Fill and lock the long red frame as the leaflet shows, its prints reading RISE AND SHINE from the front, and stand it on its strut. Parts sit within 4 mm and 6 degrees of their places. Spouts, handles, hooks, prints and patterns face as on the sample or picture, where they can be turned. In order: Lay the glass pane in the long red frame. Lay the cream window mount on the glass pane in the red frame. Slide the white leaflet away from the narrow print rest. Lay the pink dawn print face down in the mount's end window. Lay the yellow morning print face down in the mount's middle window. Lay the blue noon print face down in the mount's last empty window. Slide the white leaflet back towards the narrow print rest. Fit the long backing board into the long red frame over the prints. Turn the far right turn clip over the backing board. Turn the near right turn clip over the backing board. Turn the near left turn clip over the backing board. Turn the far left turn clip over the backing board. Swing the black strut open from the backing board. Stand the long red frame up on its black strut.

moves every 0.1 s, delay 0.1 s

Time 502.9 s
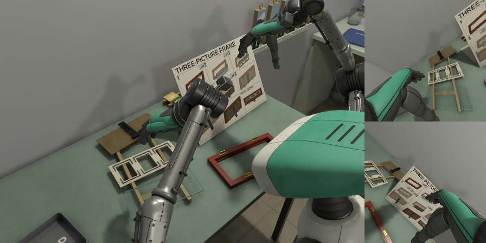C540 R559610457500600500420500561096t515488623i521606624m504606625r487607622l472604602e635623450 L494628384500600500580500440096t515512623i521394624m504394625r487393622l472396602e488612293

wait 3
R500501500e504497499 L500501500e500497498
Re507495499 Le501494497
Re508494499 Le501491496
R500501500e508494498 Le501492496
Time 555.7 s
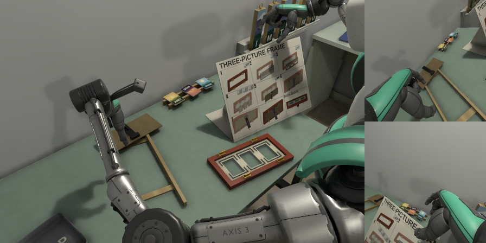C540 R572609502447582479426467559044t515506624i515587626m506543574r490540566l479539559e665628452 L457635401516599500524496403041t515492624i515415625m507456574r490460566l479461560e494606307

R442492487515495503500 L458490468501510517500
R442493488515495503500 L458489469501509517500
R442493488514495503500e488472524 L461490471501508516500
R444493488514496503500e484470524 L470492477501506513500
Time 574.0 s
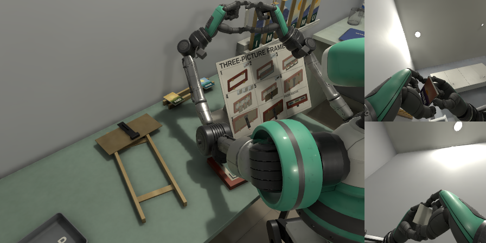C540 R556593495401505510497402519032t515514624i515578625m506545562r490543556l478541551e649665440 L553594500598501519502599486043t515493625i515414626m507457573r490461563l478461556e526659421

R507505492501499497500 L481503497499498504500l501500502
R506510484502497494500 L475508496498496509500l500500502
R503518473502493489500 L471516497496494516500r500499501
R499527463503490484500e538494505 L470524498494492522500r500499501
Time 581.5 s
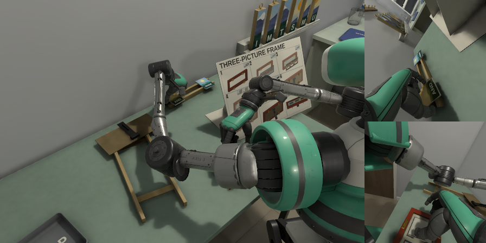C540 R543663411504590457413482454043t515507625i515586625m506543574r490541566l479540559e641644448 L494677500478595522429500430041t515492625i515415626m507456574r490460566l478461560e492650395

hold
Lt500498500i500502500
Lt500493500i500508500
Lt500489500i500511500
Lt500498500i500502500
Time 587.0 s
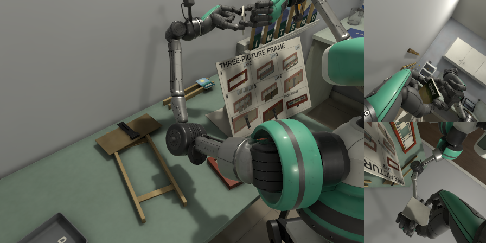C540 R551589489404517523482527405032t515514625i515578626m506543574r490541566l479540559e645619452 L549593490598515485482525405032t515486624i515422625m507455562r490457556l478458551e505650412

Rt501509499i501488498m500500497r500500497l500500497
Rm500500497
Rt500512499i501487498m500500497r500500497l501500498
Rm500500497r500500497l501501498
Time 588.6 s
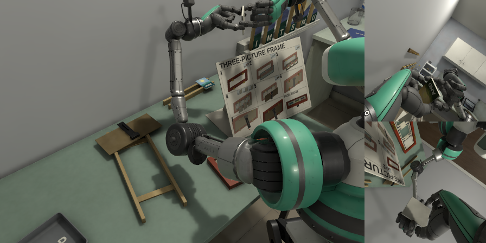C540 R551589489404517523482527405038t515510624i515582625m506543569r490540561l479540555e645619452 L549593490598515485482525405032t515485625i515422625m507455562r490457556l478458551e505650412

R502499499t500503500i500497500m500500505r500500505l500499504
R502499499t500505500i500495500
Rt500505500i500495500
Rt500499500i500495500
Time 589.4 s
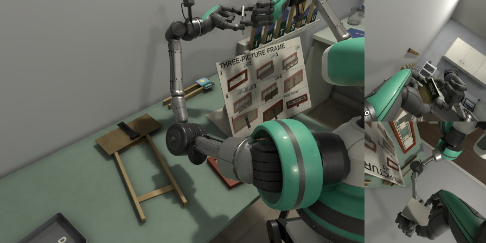C540 R551589488404517523482527405032t515513624i515577625m506543572r490540565l479539558e646619453 L549593490598515485482525405032t515485625i515422625m507455562r490457556l478458551e505650412

Rt501513498i501488498m500500497r500500497l501500497
Rm500500497r500500497
Rm500500497l500500498
Rm500500497r500500497l500500498
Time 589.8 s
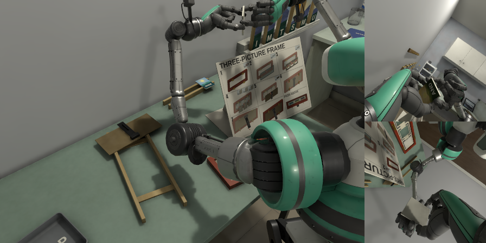C540 R551589488404517523482527405032t515514624i515577625m506544569r491540561l479539555e646619453 L549593490598515485482525405032t515485625i515422625m507455562r490457556l478458551e505650412

hold
Rm500500497r499500497l500501498 Lt501490499i501509499
Lt500497500i500503500
Rt500512499m500500497r500501498l500501498 Lt500501500i500499500
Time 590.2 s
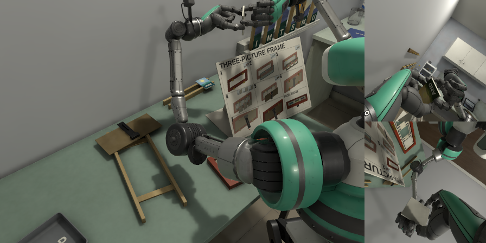C540 R551589488404517523482527405032t515514624i515577625m506544565r490540558l479540553e646619452 L549593490598515485482525405033t515486625i515422625m507455562r490457556l478458551e505650412

Lt500501500i500499500
Lt500502500i500498500
Rm500502499r499501499l500501499 Lt500502500i500498500
Lt500506500i500495500m500501502r500501501l500501501
Li500494500m500502506r500503503l500502504
Rt501513499r500502499 Lm500502507r500502506l500501503
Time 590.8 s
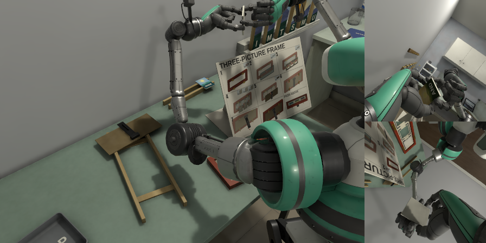C540 R551589488404517523482527405033t515513624i515577625m506545563r490542556l478541551e646619453 L549593490598515485482525405040t515491625i515417625m507455563r490458557l478459552e505650412

Li500498500m500501507r500501504l501502503
R501499500 Lm500500506r500500503l501501504
R503499499 L496499500r500500502l501501504
R505500498 L491499501r500500502l500499503
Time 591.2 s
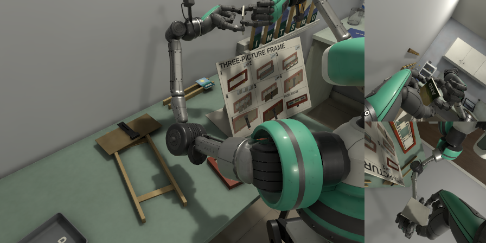C540 R552589488404517523482527405033t515514624i515577625m506546563r490543556l478542551e646620453 L549593490598515485482525405043t515493625i515414625m507457572r490460562l479461557e505650412

R507505493498502498500 L485501502502501503500r500500502l500500502
R508512486495505495500 L481504504504502507500t500499500m500500501r500500502
R506525476492510491500 L481512506506503513500r500500502
R503536468489514488500e529527501 L483520507509503518500r500500502
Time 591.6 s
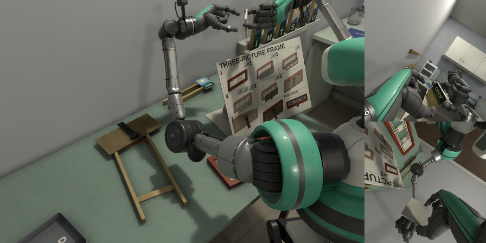C540 R555593484407523527478523405033t515514624i515577625m506546563r490543556l478542551e653627453 L542595492596522484478527406043t515493625i515414625m507457574r490460564l478461559e504644413

R501542463486515487500e529523500 L484524507510504522500
R500544461485516486500 L485527507511505524500
R499545461485516485500 L485528507512505525500
R499545461485516485500 L485528507512504525500
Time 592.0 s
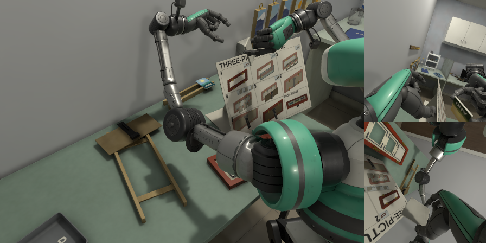C540 R555613469422547541458511410033t515514624i515577625m506546563r490543556l478542551e664635453 L534608495582555484462532413043t515493625i515414625m507457574r490460566l479461559e503636416

R499545461485517485500 L485528507512504525500
R499545462485517485500 L486529507511505524500
R499545463485516486500 L487529507511505524500
R499546463485517486500 L487530507512504525500
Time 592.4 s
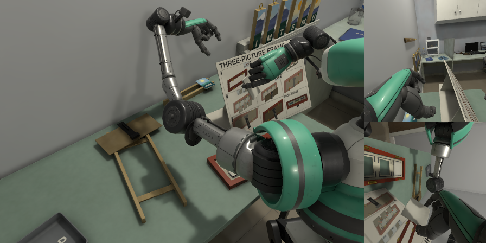C540 R556634452447571545438503422033t515514624i515577625m506546563r490543556l478542551e666637452 L527622498556583491445529422043t515493625i515414625m507457574r490460566l479461559e503633416

R499546463485517485500 L487530506512505525500
R499545464485517485500 L488530506512505525500
R498544465485516486500 L488531506512505524500
R498542467486515487500 L488531506511505524500e491509488
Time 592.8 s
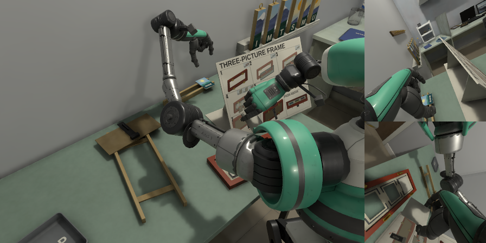C540 R556655436475589537421503439033t515514624i515577625m506546563r490543556l478542551e660641452 L520636502521598505430519431043t515493625i515414625m507457574r490460566l479461559e500636413

R499533474489513489500 L487531506511504524500
R500522482493509493500 L488528505511504522500
R500511491496504496500 L492522504508504517500
R500503497 L495515503505502511500
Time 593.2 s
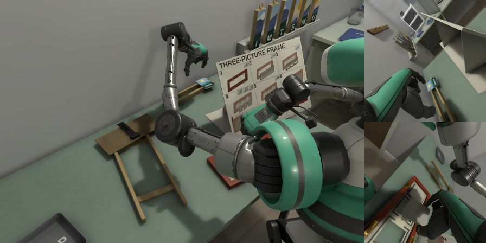C540 R556668426493596527412507453033t515514624i515577625m506546563r490543556l478542551e655644451 L513649505488597521422503438043t515493625i515414625m507457574r490460566l479461559e497640408

R500500500500500500500 L498508501503501506500
L499502500
hold
hold
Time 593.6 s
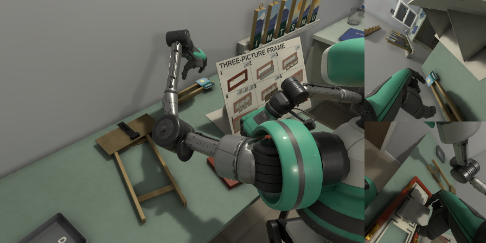C540 R556668426494596526412507453033t515514624i515577625m506546563r490543556l478542551e655644451 L512652506481595525420500439043t515493625i515414625m507457574r490460566l479461559e496641407

R500506501
R499513501
R499515501499500501500
R499514501
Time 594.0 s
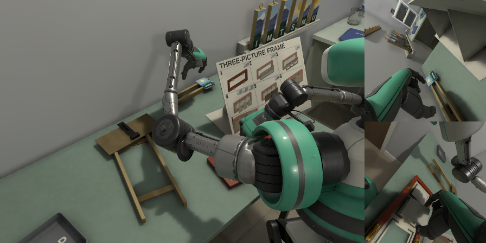C540 R556672426494596526412507453033t515514624i515577625m506546563r490543556l478542551e656646450 L512652506481595524420500439043t515493625i515414625m507457574r490460566l479461559e496641407

R500511501
R500507500
R500503498
R500501496
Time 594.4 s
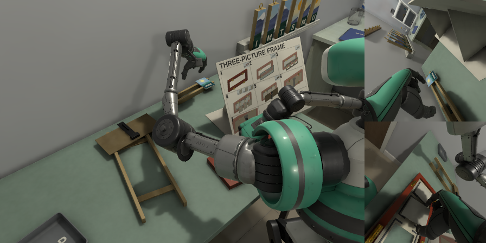C540 R556676426493596525412506453033t515514624i515577625m506546563r490543556l478542551e657648449 L512652506481595524421500439043t515493625i515414625m507457574r490460566l479461559e496641407

R499500496
R499499497t501510499i501491499
Rt500503500i500497500
Rt500499500i500501500
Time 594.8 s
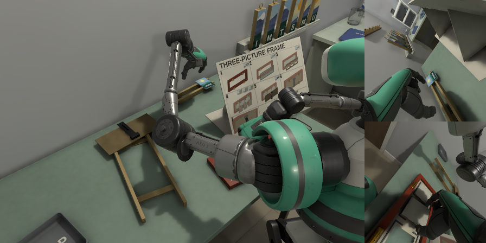C540 R555676425493596525412506453033t515513624i515577625m506546563r490543556l478542551e656648449 L512652506481595524421500439043t515493625i515414625m507457574r490460566l479461559e496641407

Rt500499500i500501500
Rt500498500i500502500
Rt500498500i500502500
Rt500498500i500502500
Rt501500500i500503500m500499503r500498502l500499502
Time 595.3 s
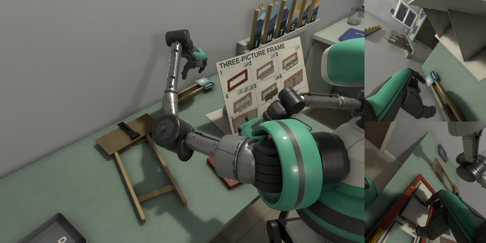C540 R555676425493596525412506453037t514510624i515580625m506546563r490543556l478542551e656648449 L512652506481595524421500439043t515493625i515414625m507457574r490460566l479461559e496641407

R501500500m500498507r500499504l500499503
R501501500501500499500m500498507r500498507l501498506
R502502501t500501500m500499507l500500504
R503502501501501499500m500500505r500500504l500500502
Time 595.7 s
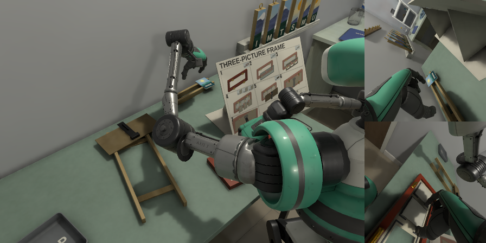C540 R556677425494596526412507453037t515511624i515582625m506543570r490541561l478540555e656648449 L512652506481595524421500439043t515493625i515414625m507457574r490460566l479461559e496641407

R503502501501501498500r500500502l500500502
R503501502r500500502
Rm500500501
Rr500500502l500500502
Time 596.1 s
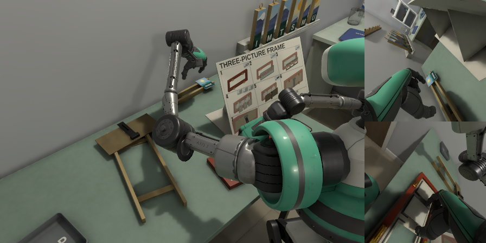C540 R557678426496596527412509454037t515511624i515582625m506543574r490541565l478540558e657648450 L512652506481595524421500439043t515493625i515414625m507457574r490460566l479461559e496641407

Rr500499501
R501500500501499499500l501500501
hold
R500499500500500500500l501499500
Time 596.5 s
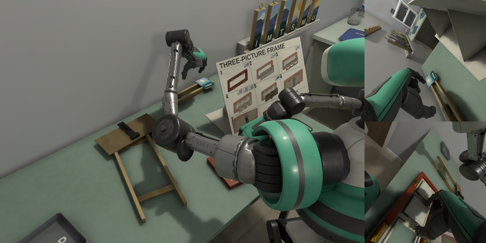C540 R557678426496596528412510453037t515511624i515582625m506543574r490540566l479540559e656647450 L512652506481595524421500439043t515493625i515414625m507457574r490460566l479461559e496641407

Rt500497500i501503500 L500500501t500499500i500501500
R500496500t500496500i501504500 L501503508t500497500i500505500m500500499r500500499
R500491499e499493502 L503507518t500499500i500501500m499500500r499500500
R500485499 L509513528
R500480500 L518517535r500500501
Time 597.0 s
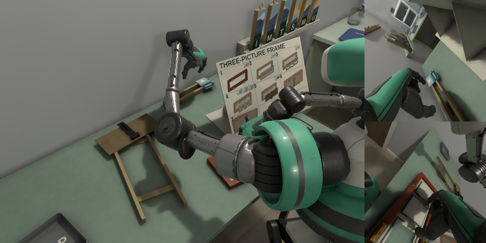C540 R557675426496596528412510453042t515508624i515586625m506543574r490540566l479539559e656645450 L513654511481595524421500439040t515491625i515416625m506457574r490460566l478461559e501640413

R501478500 L527519535501499500500
R501479499 L533518531501499500500
R500483499 L529514523
R499488499 L521509515
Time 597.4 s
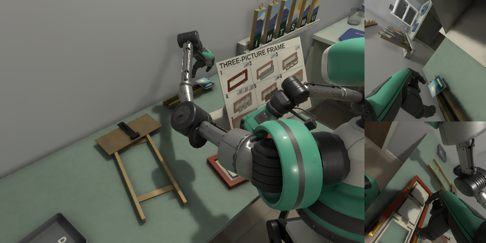C540 R557666426496596528412510453042t515507624i515586625m506543574r490540566l479539559e654641451 L525662525481595524421500439041t515491625i515415625m506457574r490460566l478461560e512639422

L510504508
R500499500 L503501502
hold
hold
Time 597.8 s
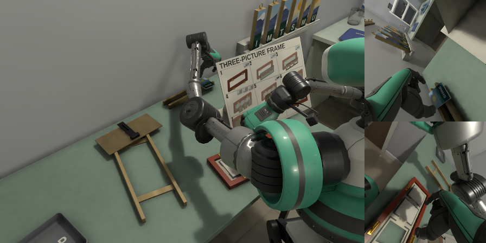C540 R557664426496596527412510453042t515507624i515586625m506543574r490540566l479539559e654640451 L528664528481595524421500439041t515492625i515415625m506457574r490460566l478461560e514639424

L499506501
L497513502500499500500
L496518502500498499500
L495520502500498500500
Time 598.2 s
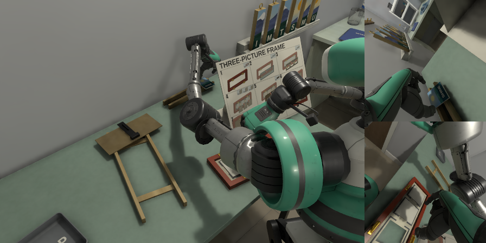C540 R557664426496596527412510453042t515507624i515586625m506543574r490540566l479539559e654640451 L528668529481595524422500438041t515492625i515415625m506457574r490460566l478461560e515641423

L496518501500498500500
L498514500
L500510500
L500507500
